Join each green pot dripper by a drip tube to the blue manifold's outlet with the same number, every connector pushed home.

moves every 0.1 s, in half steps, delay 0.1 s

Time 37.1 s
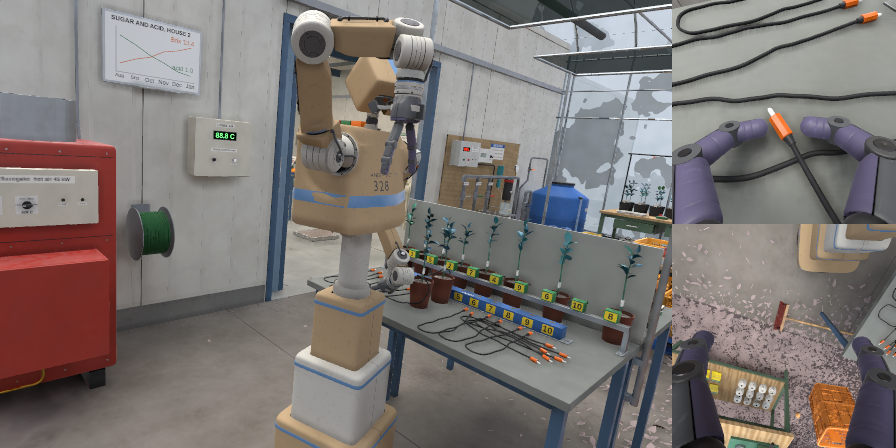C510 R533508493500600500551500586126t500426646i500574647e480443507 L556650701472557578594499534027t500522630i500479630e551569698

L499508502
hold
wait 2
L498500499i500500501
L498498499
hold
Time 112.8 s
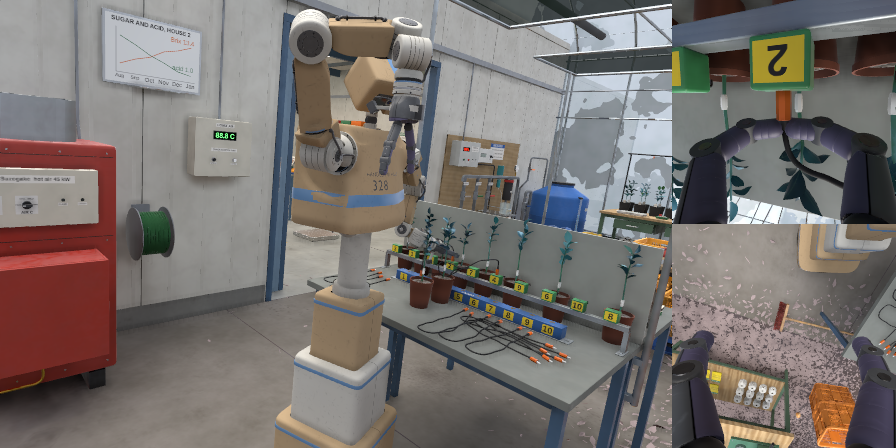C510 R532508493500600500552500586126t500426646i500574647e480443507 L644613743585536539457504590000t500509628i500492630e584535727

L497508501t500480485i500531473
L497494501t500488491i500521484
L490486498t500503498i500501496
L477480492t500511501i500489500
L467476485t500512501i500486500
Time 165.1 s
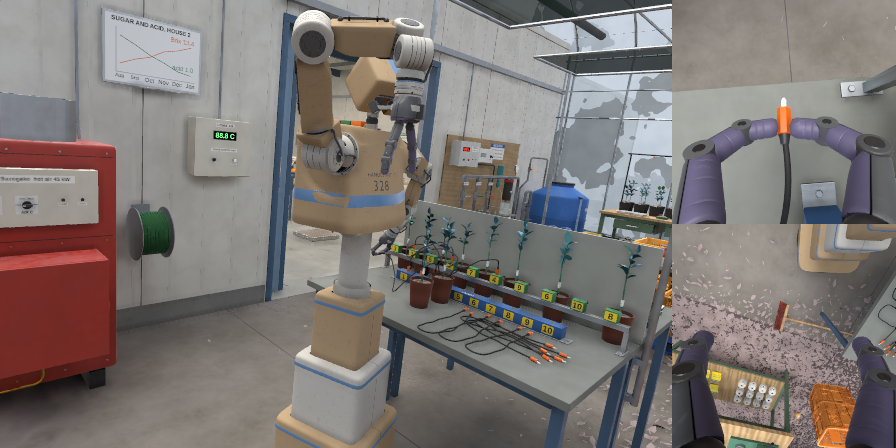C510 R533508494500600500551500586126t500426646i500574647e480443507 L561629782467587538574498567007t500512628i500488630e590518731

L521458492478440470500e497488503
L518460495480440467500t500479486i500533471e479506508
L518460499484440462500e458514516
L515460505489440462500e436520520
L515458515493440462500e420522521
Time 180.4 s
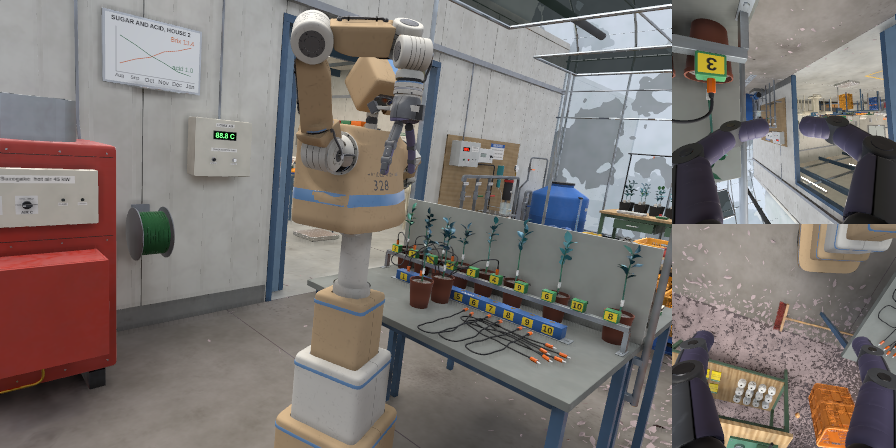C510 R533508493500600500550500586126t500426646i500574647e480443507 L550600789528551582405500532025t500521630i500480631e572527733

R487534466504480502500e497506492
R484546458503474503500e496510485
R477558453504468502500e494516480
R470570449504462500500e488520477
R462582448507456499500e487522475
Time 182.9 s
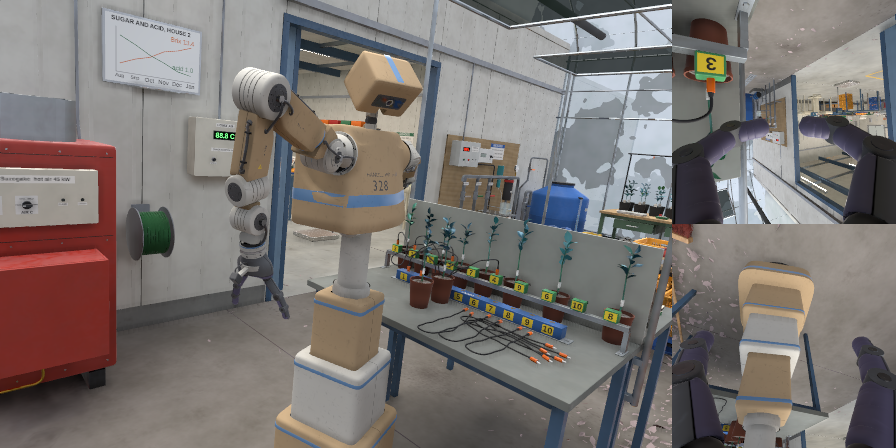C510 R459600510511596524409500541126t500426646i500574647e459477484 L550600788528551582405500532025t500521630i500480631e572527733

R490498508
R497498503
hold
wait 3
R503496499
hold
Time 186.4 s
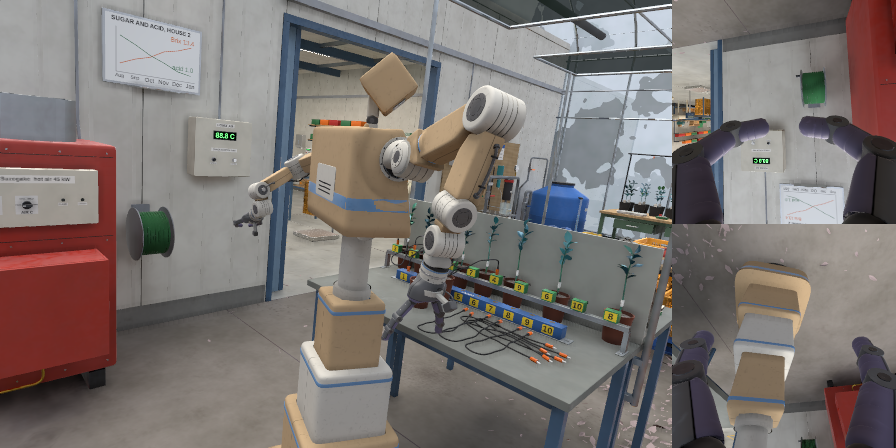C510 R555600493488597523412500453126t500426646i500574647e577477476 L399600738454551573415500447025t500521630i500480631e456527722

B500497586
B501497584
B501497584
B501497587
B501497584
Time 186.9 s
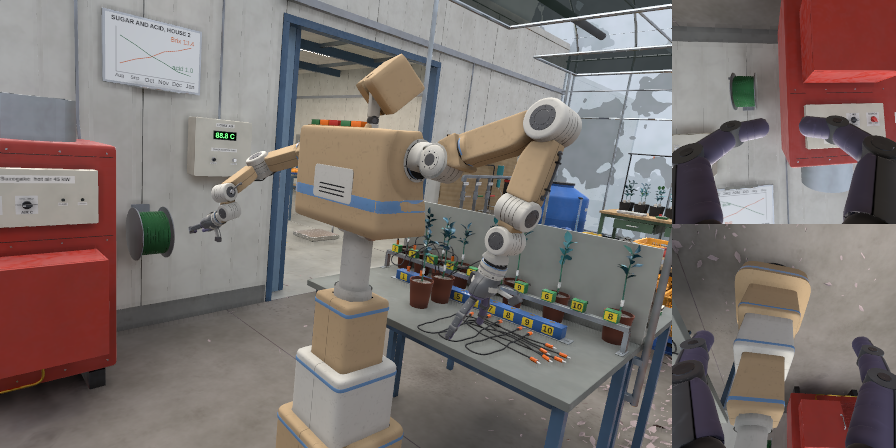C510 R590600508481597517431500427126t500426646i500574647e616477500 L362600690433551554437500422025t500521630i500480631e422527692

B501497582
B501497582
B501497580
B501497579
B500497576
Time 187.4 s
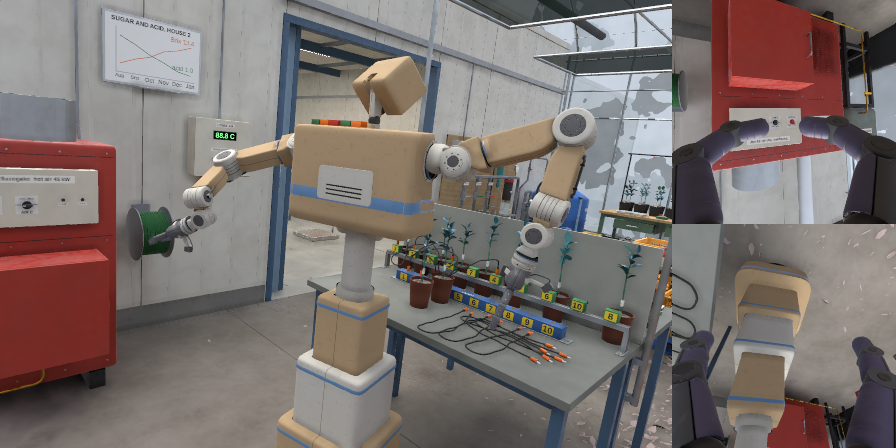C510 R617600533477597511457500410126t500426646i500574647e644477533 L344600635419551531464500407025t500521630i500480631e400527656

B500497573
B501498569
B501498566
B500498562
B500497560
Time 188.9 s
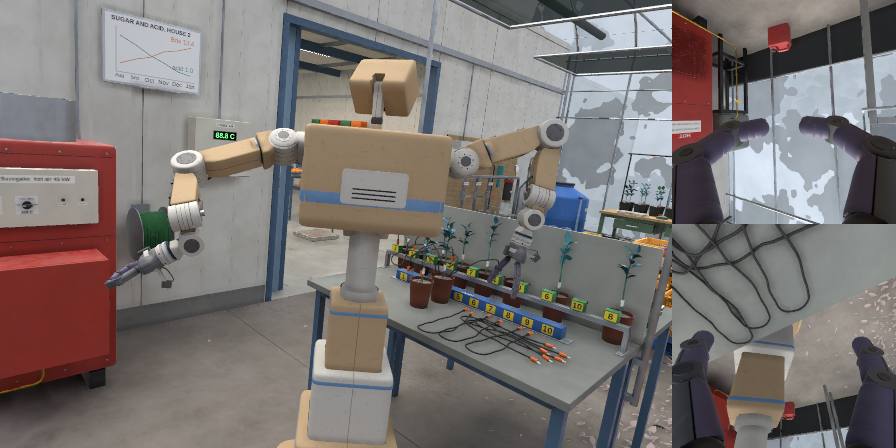C510 R642600597475597496516500401126t500426646i500574647e665477612 L359600527416551480523500403025t500521630i500480631e393527576

B500500508
hold
hold
hold
hold
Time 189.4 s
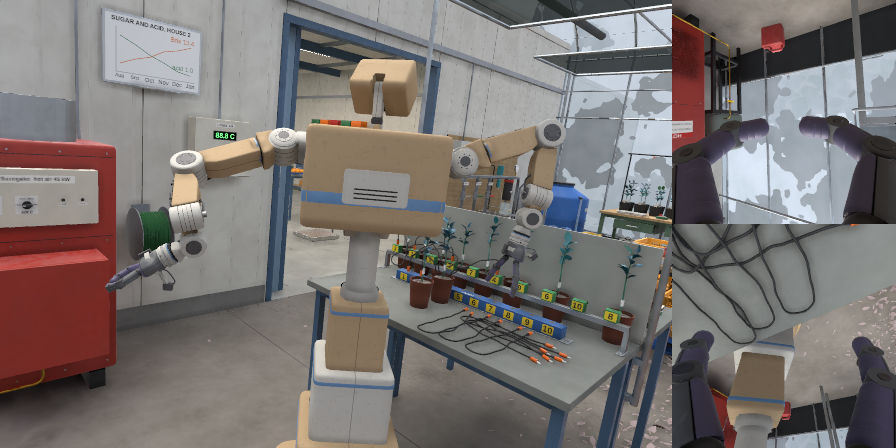C510 R642600600475597495518500402126t500426646i500574647e665477616 L361600523417551478526500403025t500521630i500480631e394527572

R514508502501496498500t500502500i500498500
R530520500502490496500t500512500i500488500
R543528502502484490500
R551534503504478482500t500510500i500489500
R554534507506474476500t500507499i500490499
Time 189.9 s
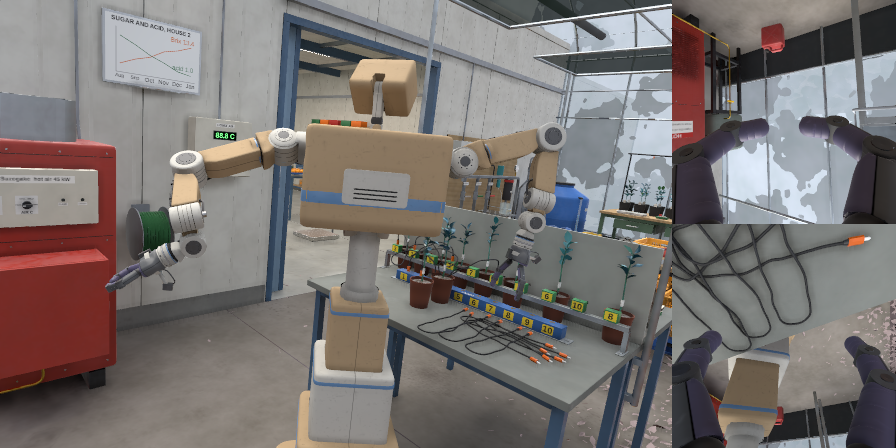C510 R648604600479598495525500403112t500435646i500564647e666481615 L361600523417551478526500403025t500521630i500480631e394527572

R552534510510472472500t500506500i500489500
R548532515512472473500t500506500i500489500
R547532517512474473500t500506500i500488499
R543530517512476477500t500507500i500489495
R533524515510482483500t500508500i500488490
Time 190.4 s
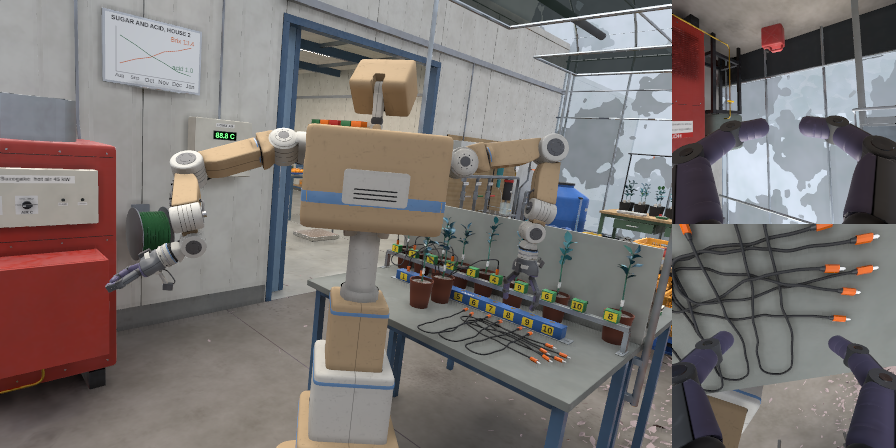C510 R662614603503600502548500413087t500445646i500549647e668489614 L361600523417551478526500403025t500521630i500480631e394527572

R516512507505490489500t500508500i500487485
R505502504t500508497i500488489
Rt500508493i500489493
Rt500508490i500490498
Rt500512487i500494499
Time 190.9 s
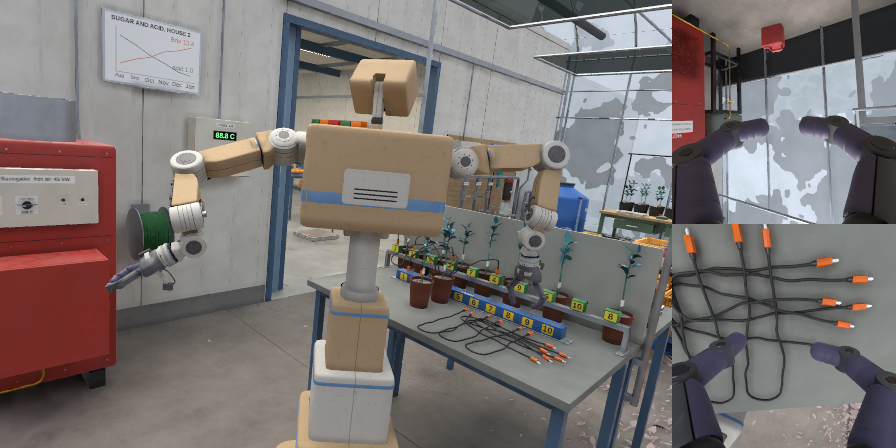C510 R667618605511599507556500417054t500458643i500529631e669494613 L361600523417551478526500403025t500521630i500480631e394527572

Rt500510490i500495500
Rt500508494i500496500
Rt500506498i500497500
Rt500505500
Rt500505500
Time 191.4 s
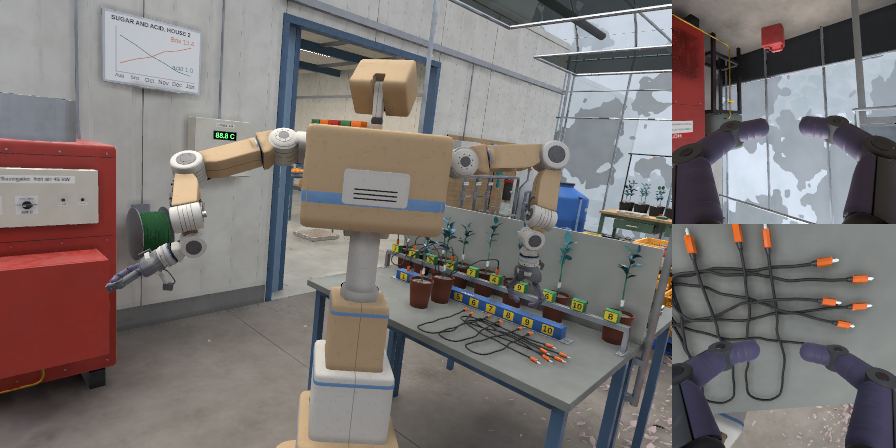C510 R667618605511599507556500417032t500472630i500521631e669494613 L361600523417551478526500403025t500521630i500480631e394527572

Rt500505499i500497498
R495502515504502495500t500504500i500499500
R487510538510504487500t500505498i500491496
R478520565514506478500t500499500i500500501
R473526584518508471500t500500501i500502501
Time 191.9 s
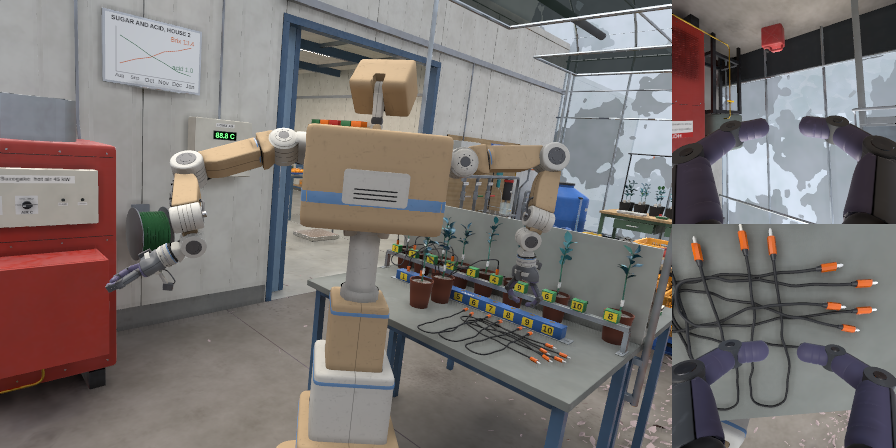C510 R666619608515598510555500416022t500480630i500518630e670496612 L361600523417551478526500403025t500521630i500480631e394527572

R468524595519512467500t500499501i500505502
R464522600519514467500
R464518600517512468500
R465516598516512470500
R467520597515510472500e462616540
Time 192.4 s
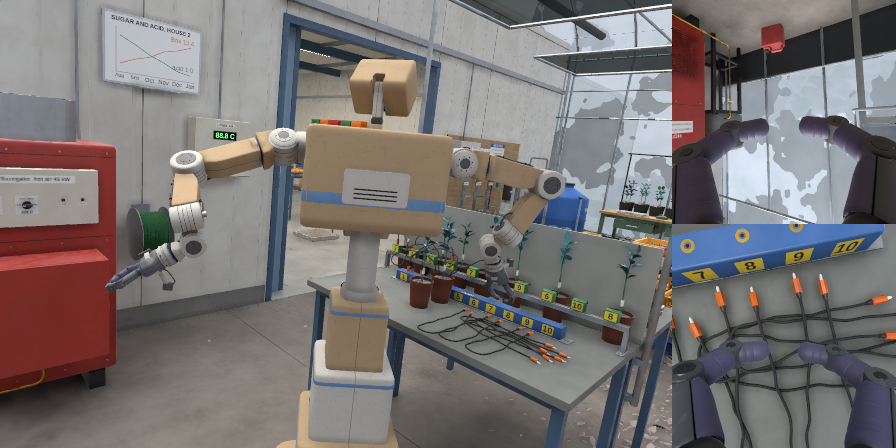C510 R658625633543587522546500411024t500479630i500520630e669518612 L361600523417551478526500403025t500521630i500480631e394527572

R471526594512504473500e454600569
R477532586511500476500e449582574
R484538561509498480500
R491532535506498487500
R498512514
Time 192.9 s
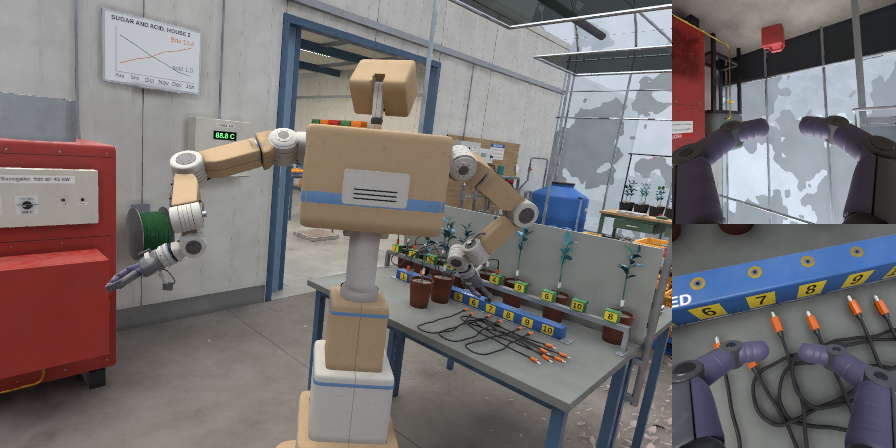C510 R651633655563572529542500409024t500479630i500520630e657543627 L361600523417551478526500403025t500521630i500480631e394527572

hold
hold
hold
hold
R501500498
hold
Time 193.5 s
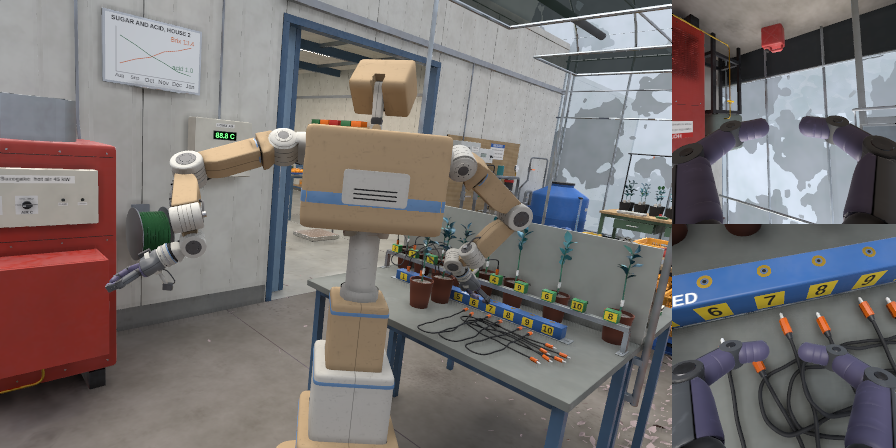C510 R651635657564571530543500410024t500479630i500520630e656545628 L361600523417551478526500403025t500521630i500480631e394527572

R501500498
hold
hold
R504500502501500498500
R513512506502500495500
R526524511505498489500
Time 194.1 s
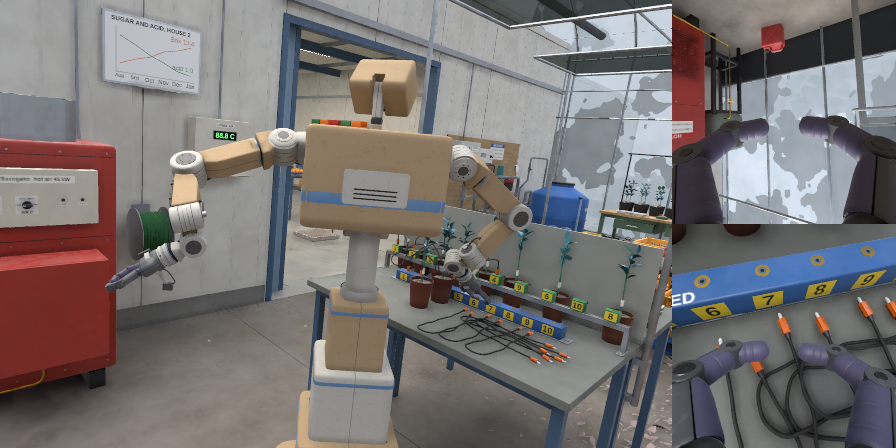C510 R651635657565570531543500410024t500479630i500520630e655545628 L361600523417551478526500403025t500521630i500480631e394527572

R533534515507498485500
R534542517507498484500
R531544514508498486500
R527542512507498490500
R518536508
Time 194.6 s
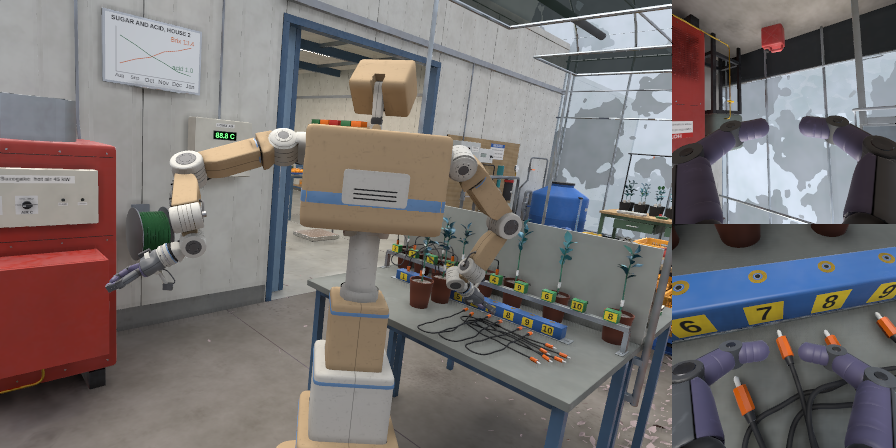C510 R660646661572559536545500410024t500479630i500520630e648553629 L361600523417551478526500403025t500521630i500480631e394527572

R509532504503500499500
R504524502
R501518498
R501508498
hold
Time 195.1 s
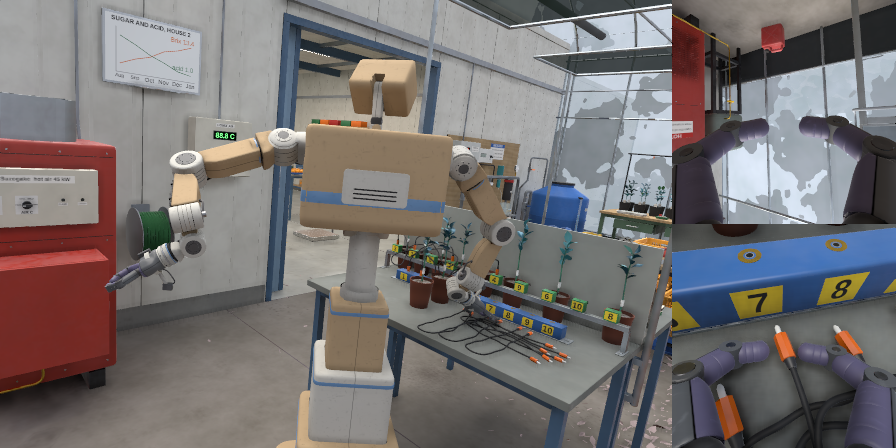C510 R662653662574557537544501410024t500479630i500519630e643559627 L361600523417551478526500403025t500521630i500480631e394527572

hold
R498502499t500500501
R499500502i500501501
hold
R500500500i500501501
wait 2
Rt500505500i500496500
Ri500495500
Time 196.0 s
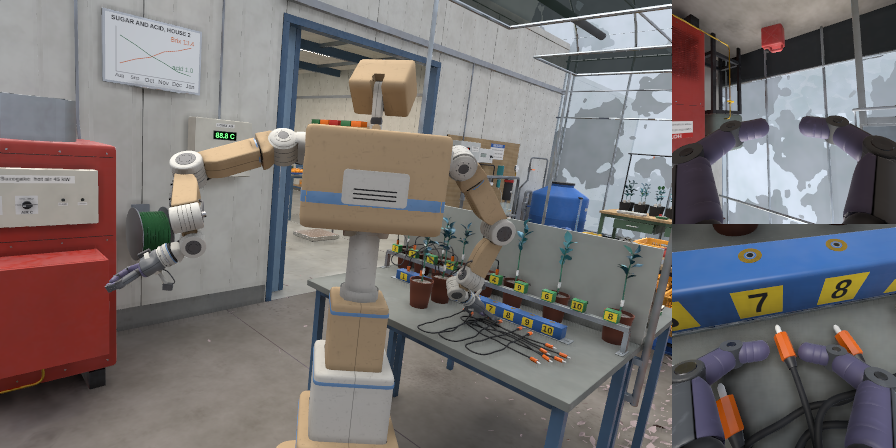C510 R662652662573557537545501411024t500480630i500520630e643559627 L361600523417551478526500403025t500521630i500480631e394527572

hold
Rt500503500i500495500
Ri500495500
Rt500503500i500495500
Rt500502498i500494497
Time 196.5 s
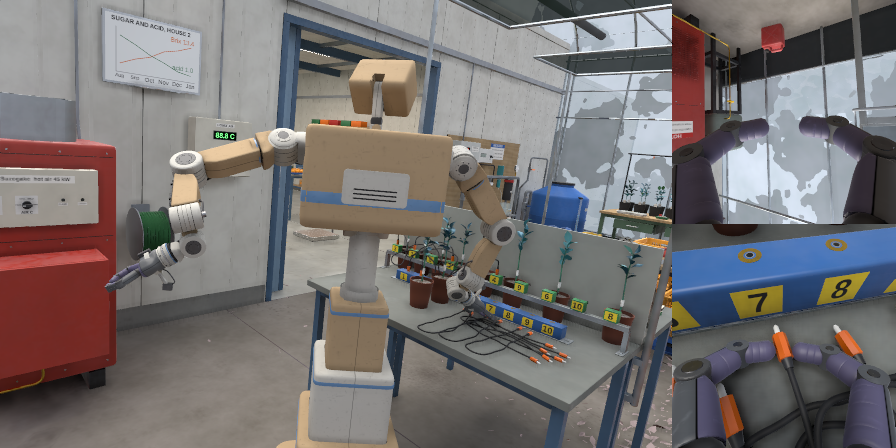C510 R662652662573557537545501411013t500485630i500514631e643559627 L361600523417551478526500403025t500521630i500480631e394527572

Rt500511492i500482488
Rt500519486i500473477
Rt500520486i500474479
R500494500t500518488i500476483
R500488500t500519486i500474481
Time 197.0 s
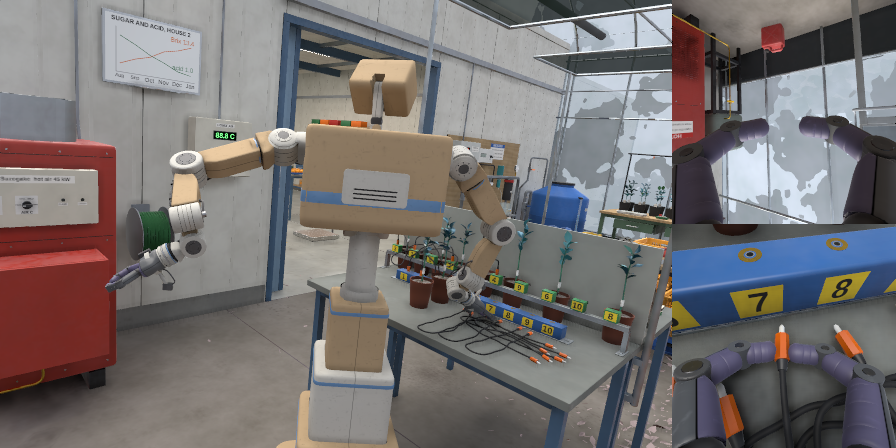C510 R662653662573557537545501411008t500486629i500511628e643559627 L361600523417551478526500403025t500521630i500480631e394527572

R498478499t500516489i500477485
R495466496t500513491i500481489
R495470496t500510493i500485492
Rt500512492i500484490
R502496501i500484491
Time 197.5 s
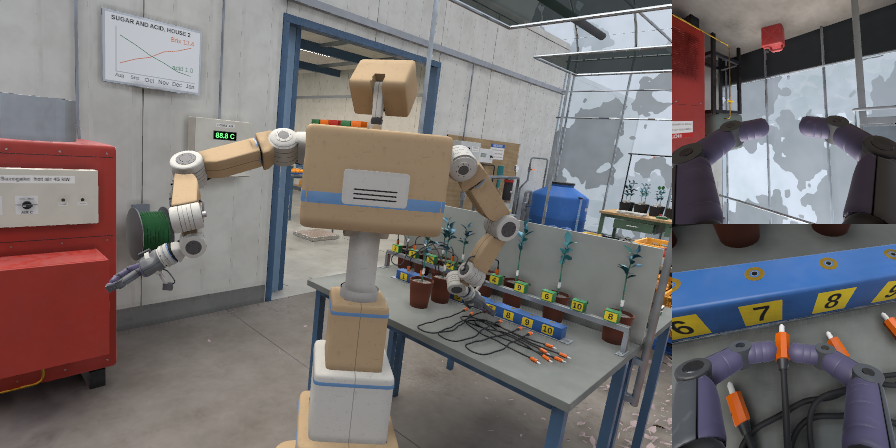C510 R661647661573557537545501411008t500487630i500511629e647555629 L361600523417551478526500403025t500521630i500480631e394527572

Rt500511493i500485492
hold
hold
R503470499492494514500
R505444498482488529500
R505442498480490535500t500512492i500484491
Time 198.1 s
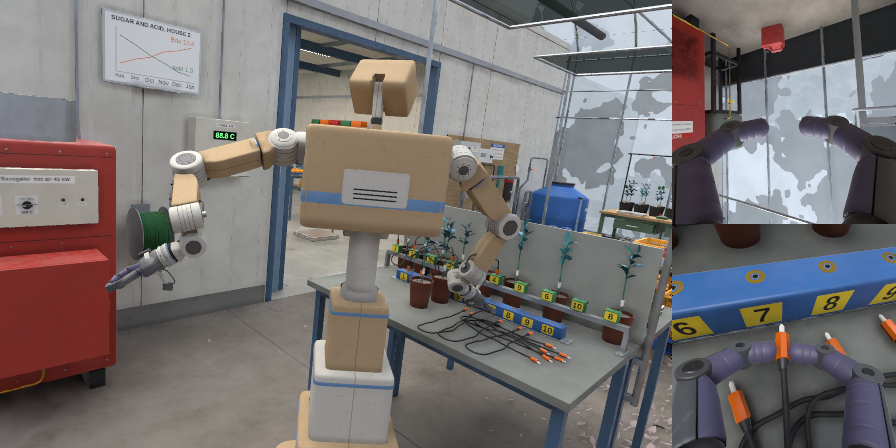C510 R661644661570561537546501411008t500487630i500511629e650551629 L361600523417551478526500403025t500521630i500480631e394527572

R504452502482494536500t500514490i500480488
R505454502482496536500t500516488i500477485
R509456500478500540500t500519485i500473480
R512460497471512550500t500521483i500471477
R512466497468526556500t500522482i500470475
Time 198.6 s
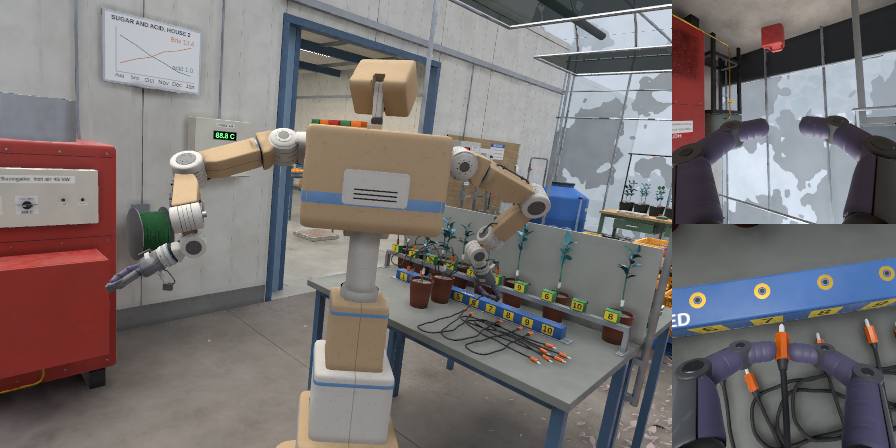C510 R661632661543586527551501414008t500487630i500511629e666528618 L361600523417550478526500403025t500521630i500480631e394527572

R514470502471540555500t500524481i500468474
R512478512477550551500
R508484521483558547500t500523481
R506490527489562543500
R505494528495562540500t500521483i500470477
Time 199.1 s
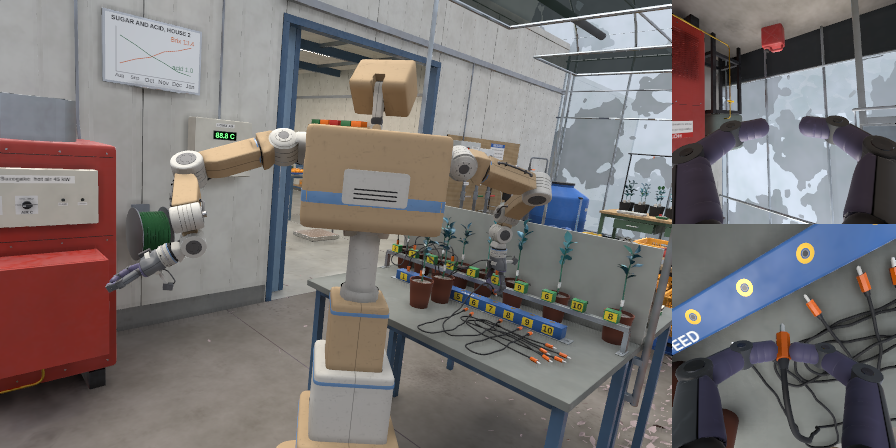C510 R663627662502600499515499401007t500487630i500511630e667522622 L361600523417550478526500403025t500521630i500480631e394527572

R503498532501562538500t500518486i500474482
R501502533506562536500t500514489i500479487
R499504537509562533500t500514490
R497508540514560533500t500516488i500477485
R486512551518560532500t500519486i500474481
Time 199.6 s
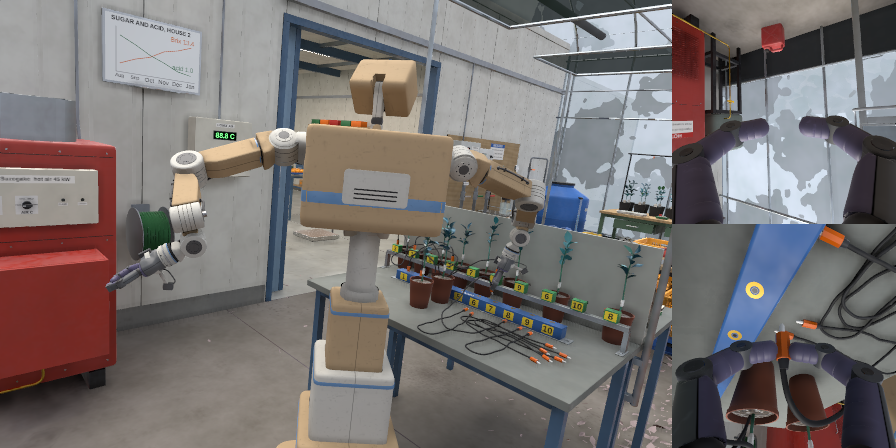C510 R663627671468594510458496409007t500487630i500511630e665528625 L361600523417550478526500403025t500521630i500480631e394527572

R474516567524560530500t500521484i500471478
R461516581523552526500t500522481i500469474
R448516593518538519500t500523480i500468473
R442514590509522509500
R444510580504512502500t500521482i500470476
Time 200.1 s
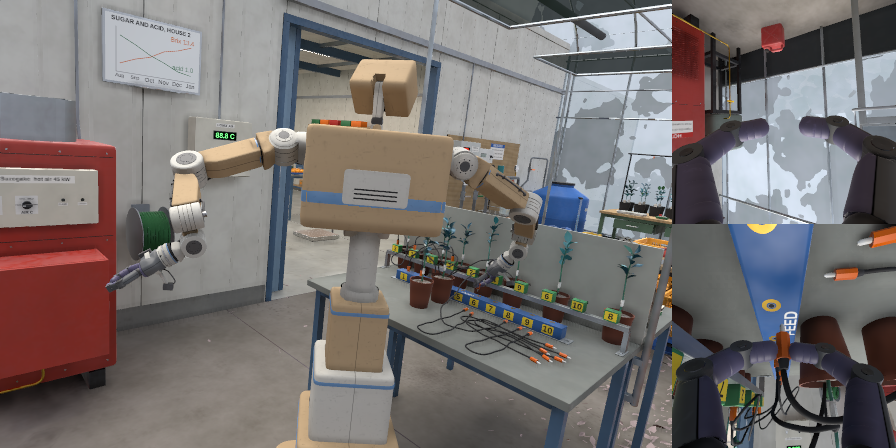C510 R654631691458579544422493438007t500487630i500511630e660539623 L361600523417551478526500403025t500521630i500480631e394527572

R460506555t500523480i500468473
R480502526498500499500t500521483i500470477
Rt500518486i500474482
Rt500515489i500479487
Rt500512491i500483490
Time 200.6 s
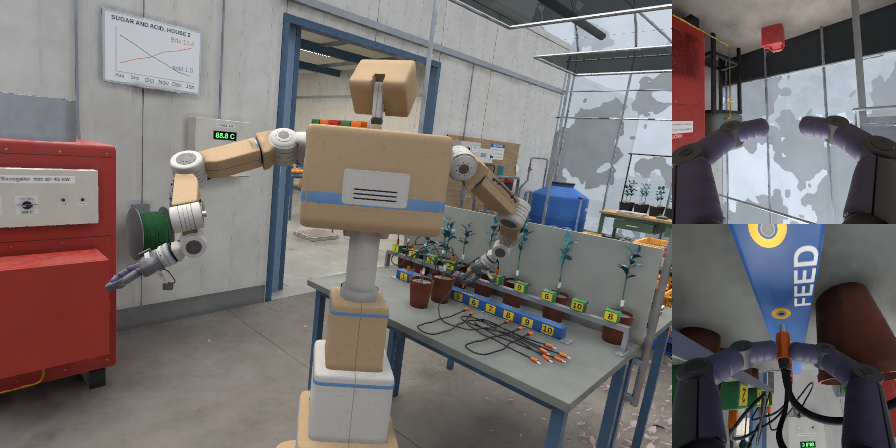C510 R646633703460579547419493442007t500487630i500511630e655544630 L361600523417550478526500403025t500521630i500480631e394527572

hold
hold
hold
hold
hold
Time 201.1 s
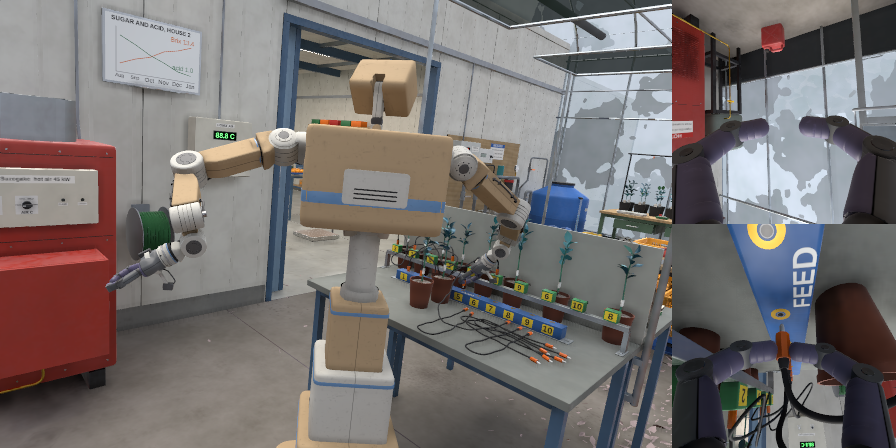C510 R646633703460579547419493442007t500487630i500511630e655544630 L361600523417550478526500403025t500521630i500480631e394527572

hold
hold
hold
hold
hold
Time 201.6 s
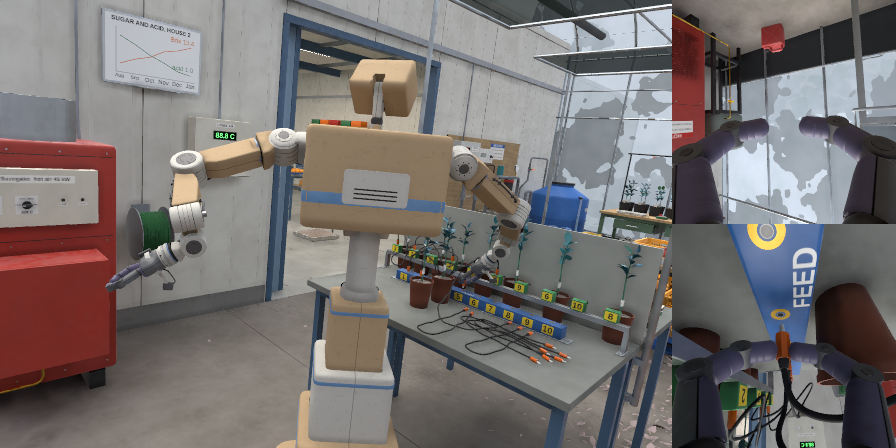C510 R646633703460579547419493442007t500487630i500511630e655544630 L361600523417550478526500403025t500521630i500480631e394527572

hold
hold
hold
hold
hold
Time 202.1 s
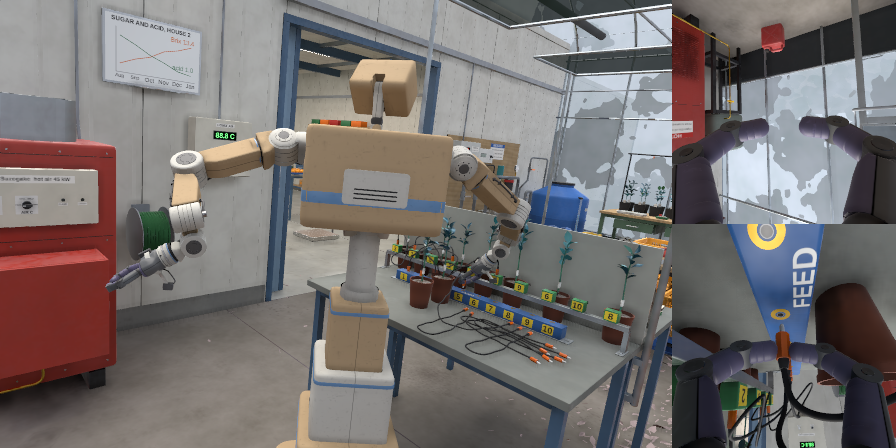C510 R646633703460579547419493442007t500487630i500511630e655544630 L361600523417550478526500403025t500521630i500480631e394527572

hold
hold
hold
hold
hold
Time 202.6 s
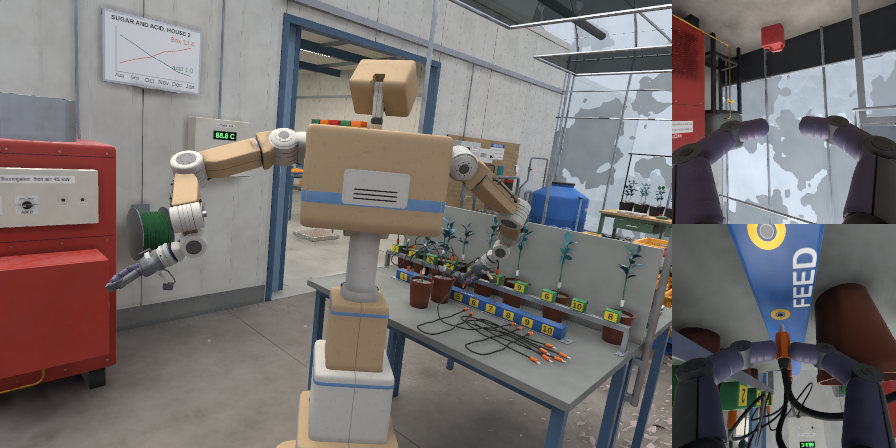C510 R646633703460579547419493442007t500487630i500511630e655544630 L361600523417550478526500403025t500521630i500480631e394527572

hold
hold
hold
R499504502492500494500
R498510504485500489500
R500510504489500491500t500514490i500482490
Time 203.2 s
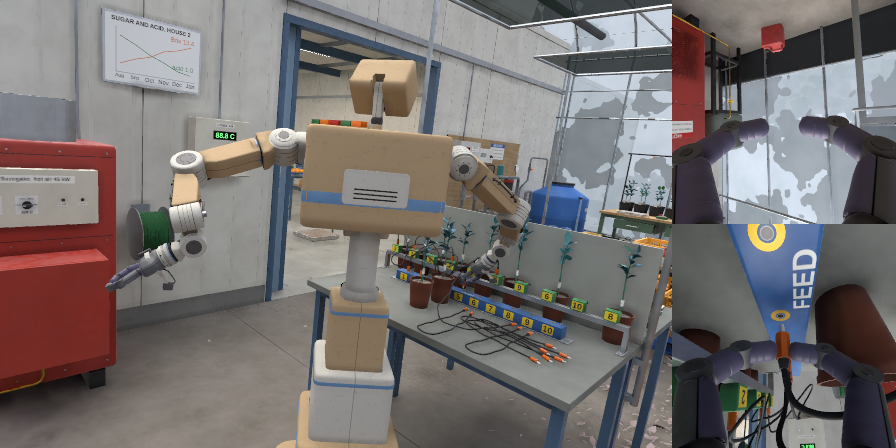C510 R645633703461580545419493442007t500487630i500511630e655544630 L361600523417550478526500403025t500521630i500480631e394527572

R501506503t500513490
R500504500t500512491i500484491
R499506497
R501506498
R500506500
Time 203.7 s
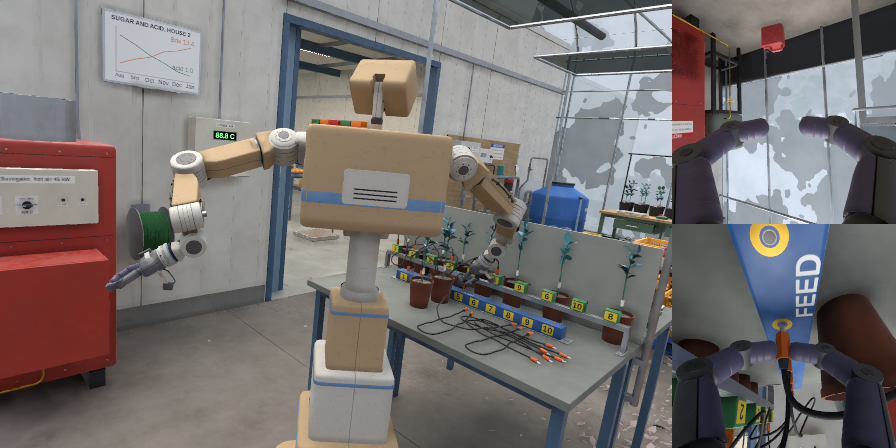C510 R646636704464584541419494442007t500487630i500511630e654544634 L361600523417551478526500403025t500521630i500480631e394527572

Rt500514489i500480488
Rt500516488i500477485
Rt500518486i500474482
Rt500520484i500471479
R501504498t500523481i500467474
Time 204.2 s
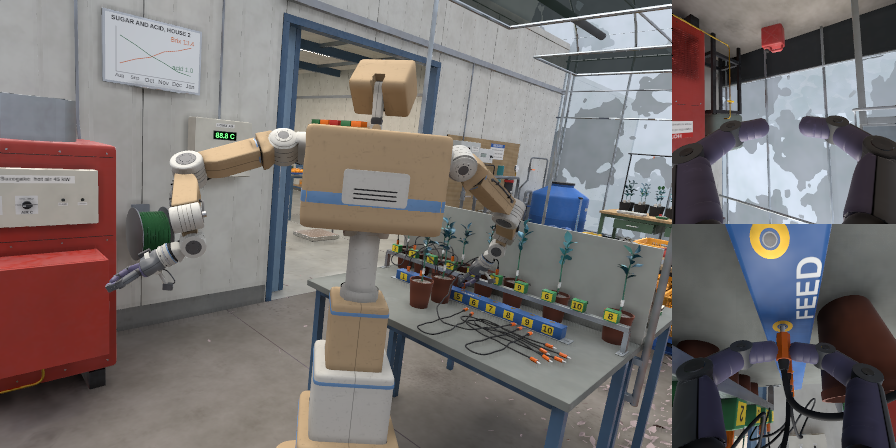C510 R646636704464584541419494442007t500487630i500511630e653545634 L361600523417551478526500403025t500521630i500480631e394527572

R499512497
R499522497i500467473
R497528497
R495534496
R495532496
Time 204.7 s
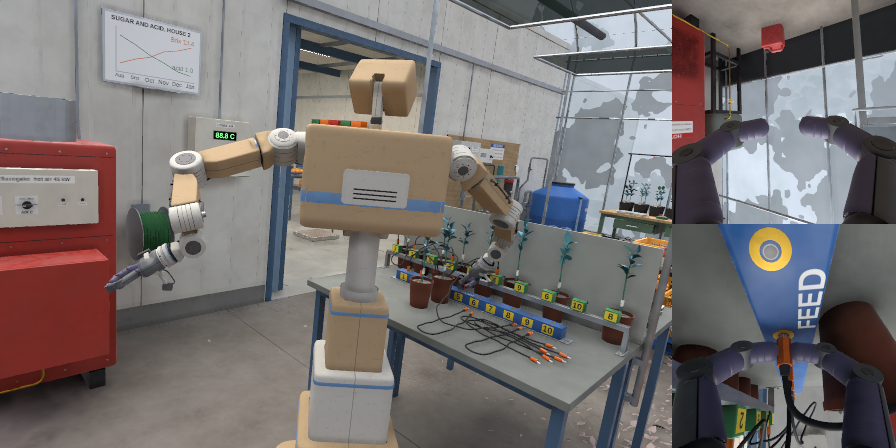C510 R646639704465584542418494442007t500488629i500512631e651546636 L361601523417551478526500403025t500521630i500480631e394527572

R496526494
R497524492t500520486
hold
hold
R500510496t500515491i500474483
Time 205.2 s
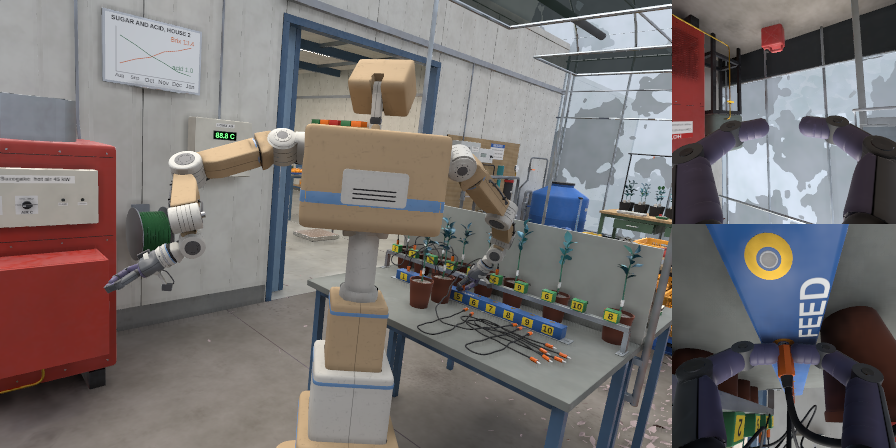C510 R645641704465584542419494442005t500489626i500511628e649547638 L360601522417551478526500403025t500521630i500480631e394527572

R501502498t500505498i500489496
R500500500t500499500i500499501
R500498500502500501500t500497499i500501500
R500490500511502509500t500497500i500502500
R500480500521502516500
